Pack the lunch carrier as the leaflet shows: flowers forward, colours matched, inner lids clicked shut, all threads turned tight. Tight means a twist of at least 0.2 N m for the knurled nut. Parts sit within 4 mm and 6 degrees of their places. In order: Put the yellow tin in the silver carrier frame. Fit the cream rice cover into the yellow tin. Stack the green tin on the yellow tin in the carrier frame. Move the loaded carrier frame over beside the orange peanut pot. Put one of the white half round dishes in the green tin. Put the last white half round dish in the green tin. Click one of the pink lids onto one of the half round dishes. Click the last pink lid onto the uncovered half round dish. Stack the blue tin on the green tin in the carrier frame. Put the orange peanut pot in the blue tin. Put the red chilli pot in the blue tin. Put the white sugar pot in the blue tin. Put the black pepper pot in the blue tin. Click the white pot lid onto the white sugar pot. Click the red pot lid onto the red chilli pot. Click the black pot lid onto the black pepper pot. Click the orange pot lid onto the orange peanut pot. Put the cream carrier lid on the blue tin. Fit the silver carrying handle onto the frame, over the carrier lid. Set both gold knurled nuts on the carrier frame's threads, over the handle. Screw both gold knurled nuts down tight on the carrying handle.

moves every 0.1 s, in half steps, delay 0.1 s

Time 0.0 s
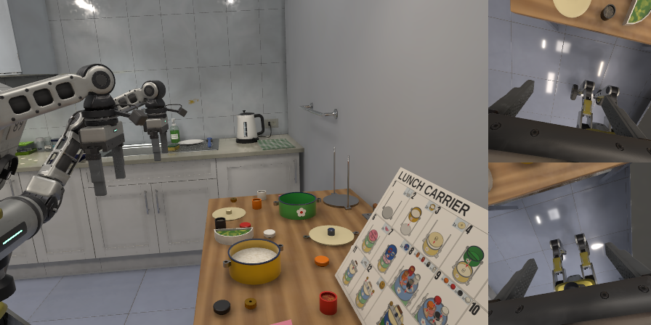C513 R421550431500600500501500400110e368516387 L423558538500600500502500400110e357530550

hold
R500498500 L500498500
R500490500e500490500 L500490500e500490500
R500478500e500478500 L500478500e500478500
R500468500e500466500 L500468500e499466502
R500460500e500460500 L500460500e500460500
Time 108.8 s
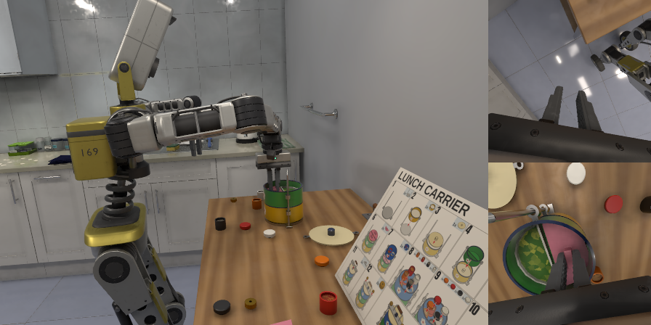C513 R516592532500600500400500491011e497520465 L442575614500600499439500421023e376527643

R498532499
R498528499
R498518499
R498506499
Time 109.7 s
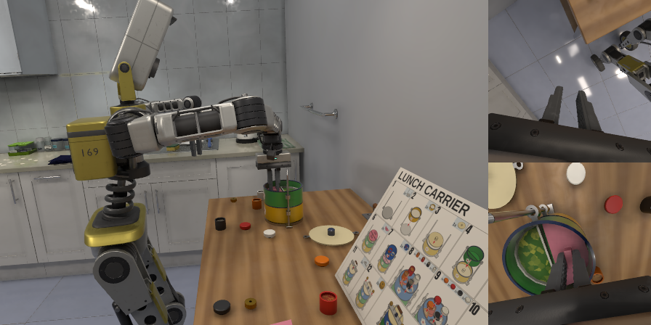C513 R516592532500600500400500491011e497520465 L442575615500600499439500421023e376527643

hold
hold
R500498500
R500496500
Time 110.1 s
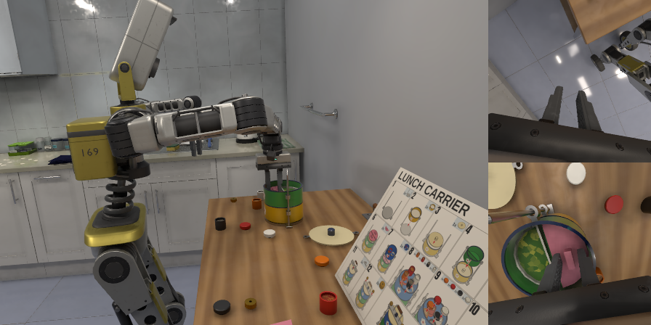C513 R516593532500600500400500491026e497520465 L442575614500600499439499421023e376527643

R500486500
R500470500
R500444500
R499420497
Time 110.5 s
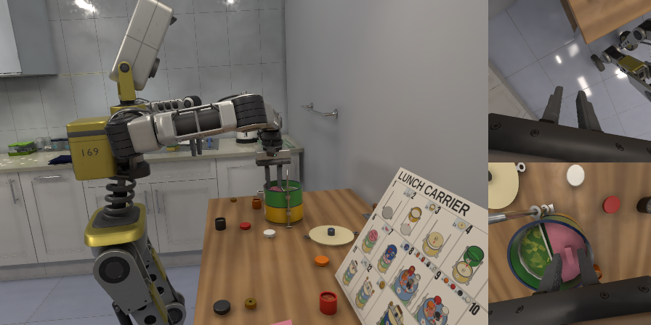C513 R516588532500600500400500491026e496519464 L442575614500600499439499421023e376527643

R498410483500504500500
R496412463500510500500
R492428430499520502500
R486450404499528502500e477468408
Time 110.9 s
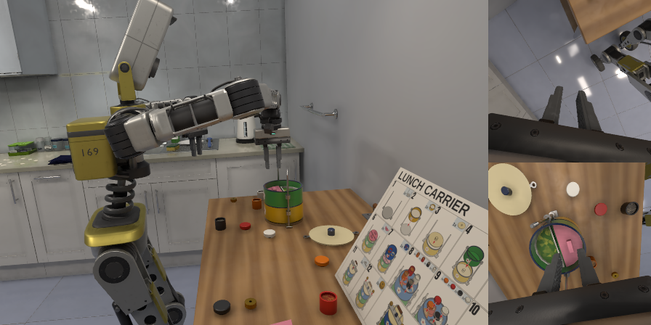C513 R515568524500600500400500499026e494508455 L442575615500600499439499421023e376527643

R485474387500534500500e470480392
R485492378500536500503e463496386
R485506375499538502500e456508389
R485516375499538502500e448518391
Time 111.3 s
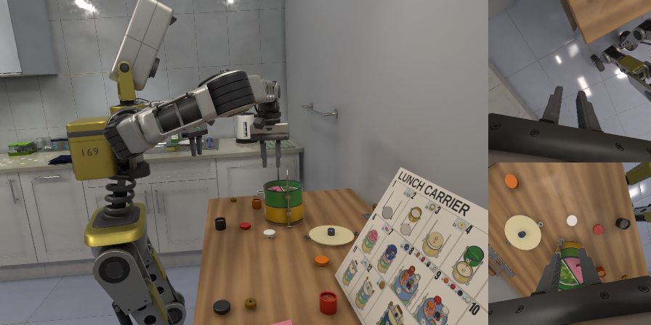C513 R512564501500600501402500522029e488506437 L442575614500600499439499421023e376527643

R485522375499538502500e440526396
R485528375499538502500e434532403
R485532378499538502500
R484534380498536499500
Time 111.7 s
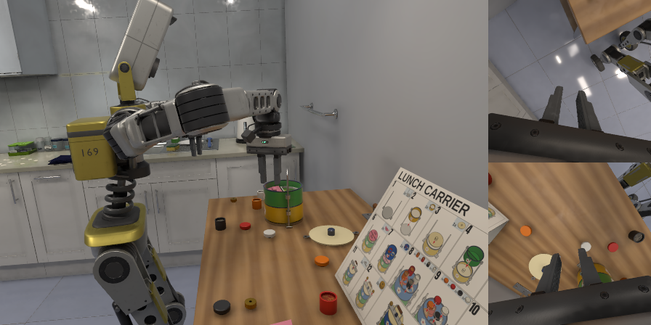C513 R508570471500600501415499552029e471513409 L442575614500600499439499421023e376527643

R483536382498536499500
R483540382499536502500
R485544383499536502500
R485546383497536501503
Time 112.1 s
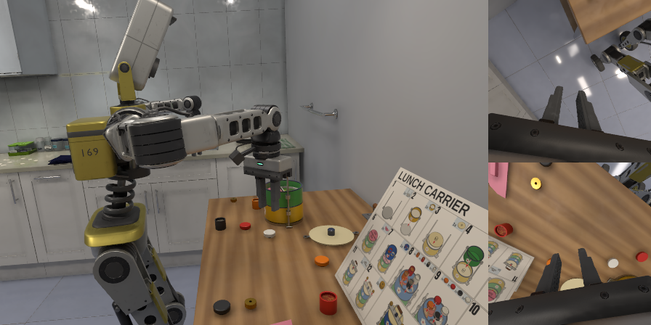C513 R505579445500600501432499573029e452524395 L442575614500600499439499421023e376527643

R486546385498536499500
R485548387500534500500
R487550388500534500500
R487554388498534499500e442526492
